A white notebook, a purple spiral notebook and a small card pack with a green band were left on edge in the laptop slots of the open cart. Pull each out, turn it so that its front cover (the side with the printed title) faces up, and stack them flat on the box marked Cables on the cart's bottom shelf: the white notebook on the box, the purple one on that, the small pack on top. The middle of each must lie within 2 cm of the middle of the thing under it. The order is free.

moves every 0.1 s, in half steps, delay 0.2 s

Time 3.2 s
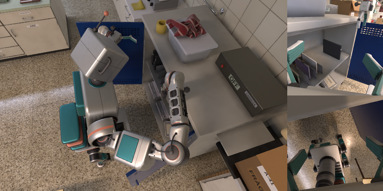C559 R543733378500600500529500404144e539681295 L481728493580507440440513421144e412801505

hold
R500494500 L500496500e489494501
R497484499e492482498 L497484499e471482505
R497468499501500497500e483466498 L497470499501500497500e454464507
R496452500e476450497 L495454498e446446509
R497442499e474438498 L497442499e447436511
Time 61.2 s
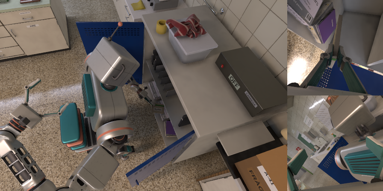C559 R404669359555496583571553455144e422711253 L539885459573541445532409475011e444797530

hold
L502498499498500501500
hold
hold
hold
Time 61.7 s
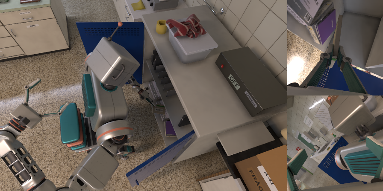C559 R404669359555496583571553455144e422710253 L539886459573541445533409475011e446797529

R504502500501500502500 L495508498
R511512503499500503500e515506506 L489526497499500503500e505518504
R516526505498500505500e523518513 L484550495e510536510
R517544506e530532518 L484570495498500505500e517554514
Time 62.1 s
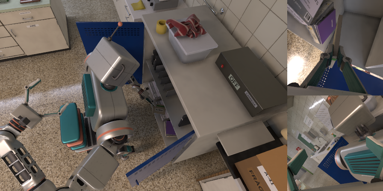C559 R405670360555497583571554455144e422711253 L538888459572541445534409476011e446797529

R515556506e529544520 L489574497e516562512
R503558501500500500500e527550520 L496562500e514560513
R496556497e523550521 L500552500e509558516
R495554498e520550523 L505546502e505556518
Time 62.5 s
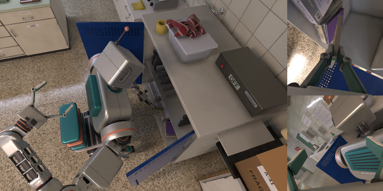C559 R407678360556498583570555454144e427717256 L536899458571543445536410476011e448807531

R490556499499500498500e515554524 L509542504501500497500e505556518
R485552497501500497500e510554526 L515528503500500496500e504552520
R481538494502500495500e504546523 L520510507501500493500e502536520
R484522495 L516498505e501518513
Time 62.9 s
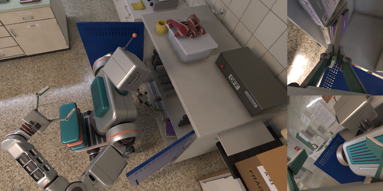C559 R406687360556498583570555454144e430726260 L537907459572542445535409476011e449816534

Le501504506
L503496501
hold
hold
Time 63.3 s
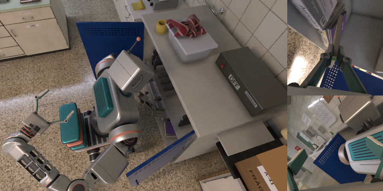C559 R404690359556496583571554455144e430729262 L539906460573541445532409475011e450819536

hold
L517504486499500498500
L540508469
L566512450497500495500
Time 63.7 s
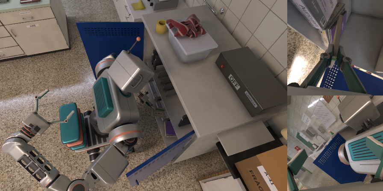C559 R404690359556497583571554455144e430729262 L540907459573541445533409476011e450819536

L579514440497498495500
L587516434497498495500
L590514432497498495500
L590514432497500495500
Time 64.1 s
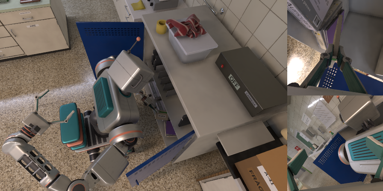C559 R404690359556497583571554455144e430729262 L552909450574537444530407478011e459825527

L590516432497500495500
L590516432497500495500
L590516432497498495500
L589516433495498496500
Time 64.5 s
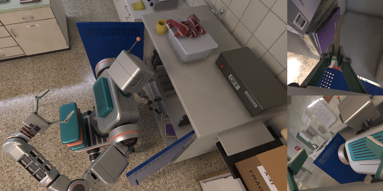C559 R404690359556497583571554455144e430729262 L569911437575533443526406480011e472830515

L584518438495498496500
L570522448
L554526461
L534528474
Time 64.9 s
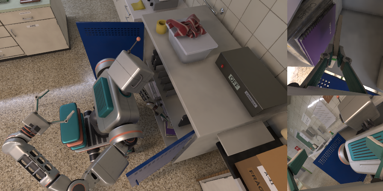C559 R404690359556497583571554455144e430729262 L582914427576530443524404482011e485832498

L521524484502500499535
L510516492
hold
hold
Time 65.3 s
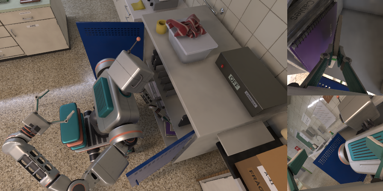C559 R404690359556497583571554455144e430729262 L587918424576529443523404482015e490833486

hold
hold
hold
hold
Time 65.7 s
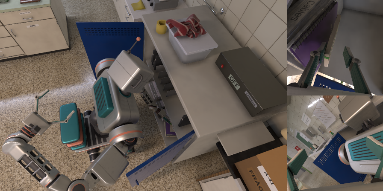C559 R404690359556497583571554455144e430729262 L587918424577530443523404482046e490833486

L504506500509498513504
L506508499518498524508
L507508496522500531500
L502508492522502531500
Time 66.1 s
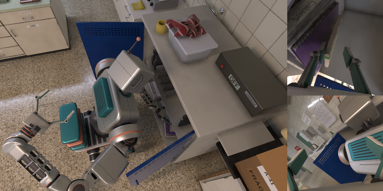C559 R404690359556497583571554455144e430729262 L587919424575536445529407478053e490832489

L503506489520502528500
L504502491518502524500
L500502496517502523500
L502504504516500521500
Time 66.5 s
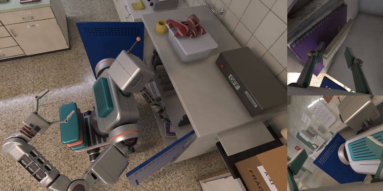C559 R404690359556497583571554455144e430729262 L588920422567555450544416467054e487834491

L498506508516498521504
L493506513517498523500
L478502519515500519500
L465496531
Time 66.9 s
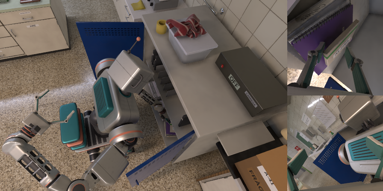C559 R404690359555497583571554455144e430729262 L588921423559567455553426460054e482838485

L443484545
L425464555500500500500
L414442563499500498496e404502599
L407432567496500497500e400492605
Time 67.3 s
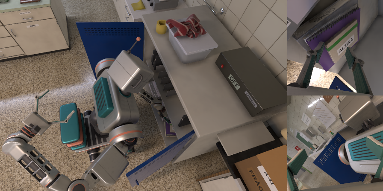C559 R404690359555497583571554455144e430729262 L580918429556572459557430456058e474840493

L405428568496500497494e399482603
L405430568496500497500e401474598
L405430568496500497500e403464594
L405430568495502496500
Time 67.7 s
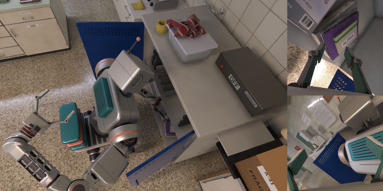C559 R404690359555497583571554455144e430729262 L562905443557571458556429457052e457838510

L405430568495502496497
L407428567
L407428567496500497500e411428583
L407428567496500497500e415416581
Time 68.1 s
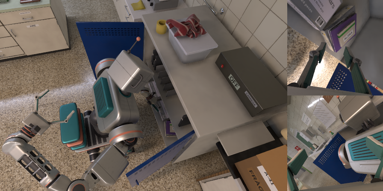C559 R404690359555497583571554455144e430729262 L546893455559569457555427458049e440830525

L420440558
L449462535
hold
hold
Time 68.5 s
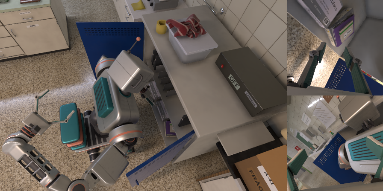C559 R404690359556497583571554455144e430729262 L534884463559568457554426459049e428817537

hold
hold
L500500500
hold
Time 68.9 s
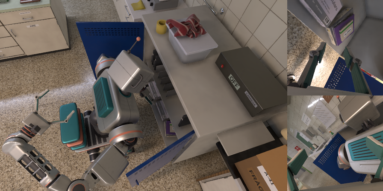C559 R404690359556497583571554455144e430729262 L534884463559567456554426459049e427816537

hold
hold
hold
hold
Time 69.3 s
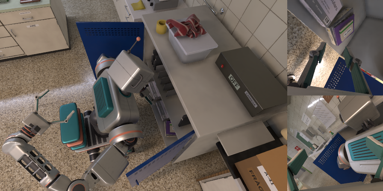C559 R404690359556497583571554455144e430729262 L534884463559567456554426459049e427816537

hold
hold
hold
hold
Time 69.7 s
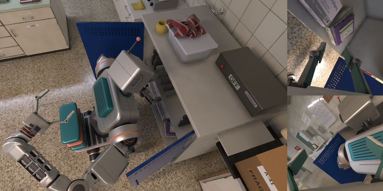C559 R404690359556497583571554455144e430729262 L534884463559567456554426459049e427816537

done
